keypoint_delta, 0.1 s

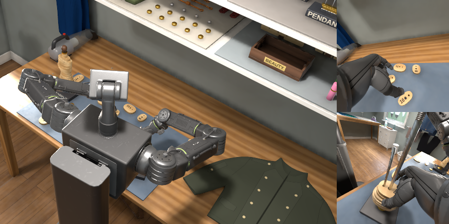R 28 1440 1224, -10 91 -41, -97 0 23, 36, tips 13 6 105, 13 73 106, 6 36 62, -8 34 55, -18 33 50. L -101 1429 1494, 44 90 -4, -10 1 -99, 38, tips 12 -5 104, 12 -74 105, 5 -36 62, -8 -34 56, -18 -32 50. Base. Camera 1596, 8 70 71, 99 -11 0

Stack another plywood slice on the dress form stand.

R511481523503501498494501503t500498500i500501500m500501499r500500499l500500500 L513509517506501510495501511t500500500i500500500m500500500r500500499l500500500 B500500500
